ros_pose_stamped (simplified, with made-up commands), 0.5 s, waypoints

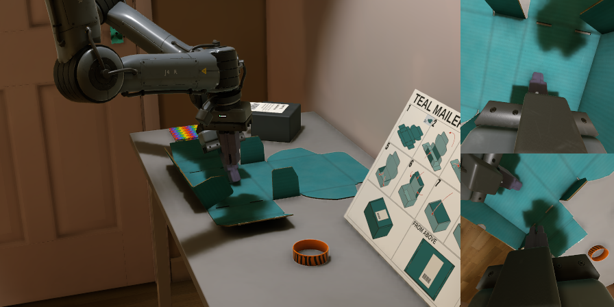R 380 -106 111, 10 5 -99, 80 -59 5, 4. L 414 -3 19, 16 -43 -89, -99 -7 -14, 0. Base. Camera -63 -1580 706, 27 90 -36, 95 -30 -4
right_pose: {position: {x: 0.3804, y: -0.1061, z: 0.1109}, orientation: {x: -0.891, y: -0.450, z: -0.056, w: 0.001}}
right_gripper: {position: 0.0037}
left_pose: {position: {x: 0.4142, y: -0.0027, z: 0.0195}, orientation: {x: 0.701, y: -0.674, z: 0.210, w: 0.102}}
left_gripper: {position: 0.0000}
base: {forward: 0.0000, left: 0.0000, turn_left: 0.000}

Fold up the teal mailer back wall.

right_pose: {position: {x: 0.4696, y: -0.1153, z: 0.1063}, orientation: {x: -0.978, y: -0.185, z: -0.101, w: 0.002}}
right_gripper: {position: 0.0008}
left_pose: {position: {x: 0.4069, y: -0.0026, z: 0.0094}, orientation: {x: 0.709, y: -0.661, z: 0.242, w: 0.052}}
left_gripper: {position: 0.0002}
base: {forward: 0.0000, left: -0.0004, turn_left: 0.000}
